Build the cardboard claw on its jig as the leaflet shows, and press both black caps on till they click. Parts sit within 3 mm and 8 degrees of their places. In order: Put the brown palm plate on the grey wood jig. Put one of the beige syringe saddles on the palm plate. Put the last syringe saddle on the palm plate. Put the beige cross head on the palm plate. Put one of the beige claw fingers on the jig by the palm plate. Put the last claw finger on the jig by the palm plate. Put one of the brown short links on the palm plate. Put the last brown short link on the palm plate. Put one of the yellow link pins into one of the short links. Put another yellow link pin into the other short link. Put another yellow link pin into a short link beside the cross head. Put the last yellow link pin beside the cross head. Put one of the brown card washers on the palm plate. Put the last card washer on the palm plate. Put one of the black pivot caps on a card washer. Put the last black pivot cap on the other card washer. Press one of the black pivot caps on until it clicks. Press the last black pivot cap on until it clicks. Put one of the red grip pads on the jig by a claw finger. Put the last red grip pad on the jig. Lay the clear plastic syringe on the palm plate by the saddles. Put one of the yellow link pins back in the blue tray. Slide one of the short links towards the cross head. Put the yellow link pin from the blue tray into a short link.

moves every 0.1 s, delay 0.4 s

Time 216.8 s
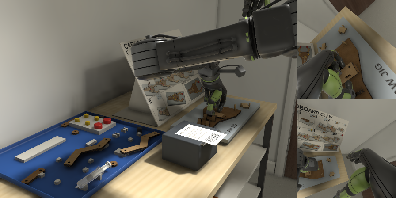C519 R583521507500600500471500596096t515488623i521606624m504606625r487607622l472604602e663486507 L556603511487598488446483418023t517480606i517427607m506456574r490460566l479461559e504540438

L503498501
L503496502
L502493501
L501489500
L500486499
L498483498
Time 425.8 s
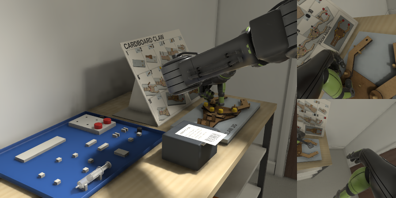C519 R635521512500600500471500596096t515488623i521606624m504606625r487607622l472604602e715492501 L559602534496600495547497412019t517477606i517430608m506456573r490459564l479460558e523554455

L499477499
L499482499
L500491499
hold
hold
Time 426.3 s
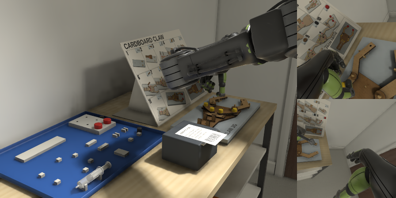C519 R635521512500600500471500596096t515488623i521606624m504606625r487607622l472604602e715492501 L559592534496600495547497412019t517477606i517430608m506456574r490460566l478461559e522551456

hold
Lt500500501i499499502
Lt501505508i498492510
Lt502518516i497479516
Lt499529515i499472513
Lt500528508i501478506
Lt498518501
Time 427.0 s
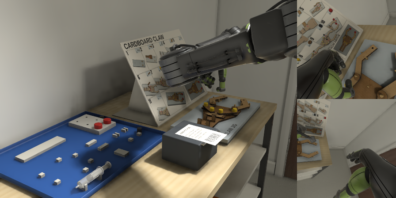C519 R635521512500600500471500596096t515488623i521606624m504606625r487607622l472604602e715492501 L559589534496600495547497412019t517477607i517429609m506456574r490460566l478461560e521549457

Lt498507499i501495499
Lt498502499i500497499
hold
hold
hold
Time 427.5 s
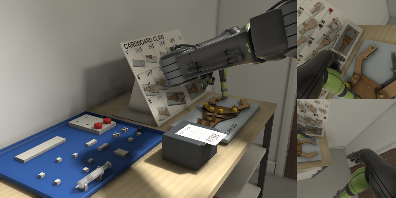C519 R635521512500600500471500596096t515488623i521606624m504606625r487607622l472604602e715492501 L559589534496600495547497412070t516511623i516397625m506456574r490460566l478461560e521549457

L493499491t500483502i500517502
L484499483e484497484
L475499475501498499500t500485501i500514501e477497474
L470499469502496497500t500490500i500510500e473498465
L466500464503494495500t500489500i500510500e471497456
L464499462504493494500t500487500i500510500e472493450
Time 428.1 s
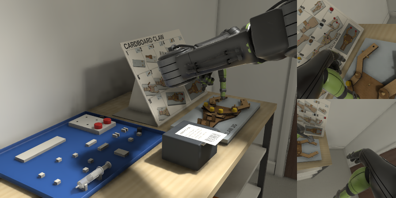C519 R635521512500600500471500596096t515488623i521606624m504606625r487607622l472604602e715492501 L557589532496600495547497412058t515503624i515405626m506456574r490460566l478461560e520549456

L463499461504492494500t500490500i500511500e474489446
L462500462504492494500t500491500i500512500
L462500463505493494500t500491500i500506500
L461499464505493494500t500501499i500503499
L458499469505492495500t500496498i500508498m500500499r500500499l501500499
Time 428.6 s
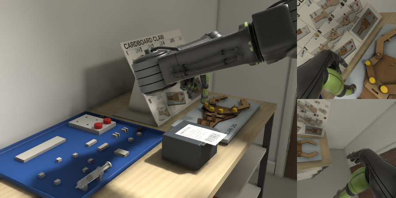C519 R634521512500600500471500596096t515488623i521606624m504606625r487607622l472604602e715492501 L539589514504600501556499417029t515484625i515422626m506456574r490460566l478461560e505547435

L455500475505492495500t499497500i499503500m500500501r499500500l501500500
L451500484505492495500t500495500i500503500m500500499
L449500492505492495500t500494499i500504499m500500497r500500497l500500497
L449499501505493495500t500501500i499500500m500500501r500500501l500501500
L449499508506492495500t500501500i500498500m500500502r500500501l500500501
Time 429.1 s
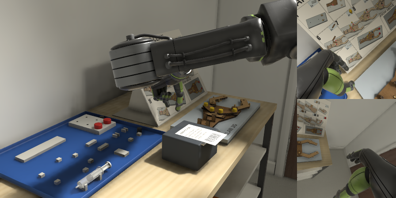C519 R634521511500600500471500596096t515488623i521606624m504606625r487607622l472604602e715492501 L516590496514598512567500426016t515476624i516434625m506456574r490460565l479461559e495535404

L451500514506492496500i500497501m500500502
L453500518506492497500
L453500521507492497500
L454502521507492497500
L458506519505494498500e501515525
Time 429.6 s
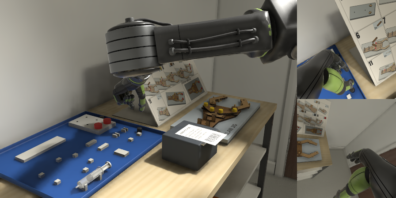C519 R634521512500600500471500596096t515488623i521606624m504606625r487607622l472604602e715492501 L488590496522594525577499437012t515473624i515434625m506456574r490460566l479461559e495526394

L464509517503495499500
L479516511502497500500
L493521504
L500515500
hold
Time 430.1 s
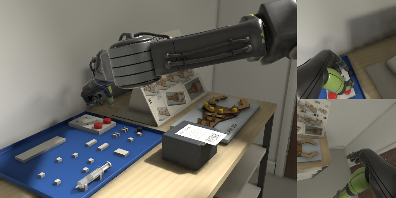C519 R634521512500600500471500596096t515488623i521606624m504606625r487607622l472604602e715492501 L463592508524589538585500447013t515473624i515434626m506456574r490460566l478461560e495534404

L502499500500500500500
hold
hold
hold
hold
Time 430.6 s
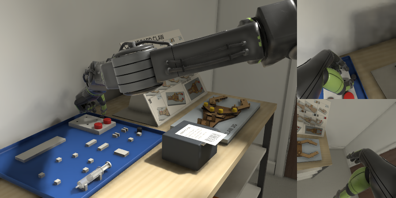C519 R634521511500600500471500596096t515488623i521606624m504606625r487607622l472604602e715492501 L459599510524589539585500448013t515473624i515434626m506456574r490460566l478461560e496539409

L503498500
hold
hold
hold
L504505501
L506511503500499500500
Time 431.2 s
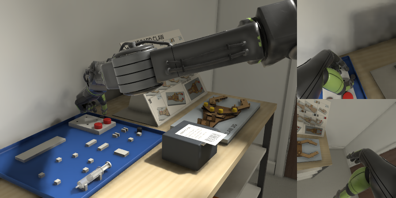C519 R634521512500600500471500596096t515488623i521606624m504606625r487607622l472604602e715492501 L459599511524589539585500448013t515473624i515434626m506456574r490460566l478461560e496539410

L505510503
L503506503
L503504502
L502503501
hold
hold
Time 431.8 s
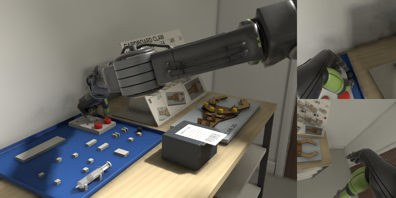C519 R634521512500600500471500596096t515488623i521606624m504606625r487607622l472604602e715492501 L460603512524589539586500449013t515473624i515434626m506456574r490460566l478461560e497541411

hold
Lt500496501i500506500
L502497500
Lt500496500i500506500
L501497499t500494500i501506500
L501496499i501506500
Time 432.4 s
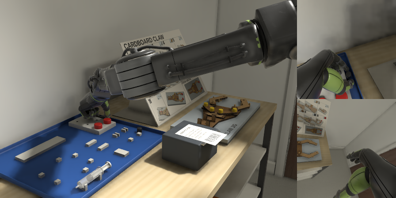C519 R634521512500600500471500596096t515488623i521606624m504606625r487607622l472604602e715492501 L461605513524589539586500449013t515473624i515434626m506456574r490460566l478461560e498542412

L501494499t500498499i500503499
L501492499t501495498i501507497m500500499r500500499l500500499
L501490499t501490496i502511495m500500497r500500497l501500497
L501489500t501489497i502510497
L501490500t501489497m500500497r500500497l501499497
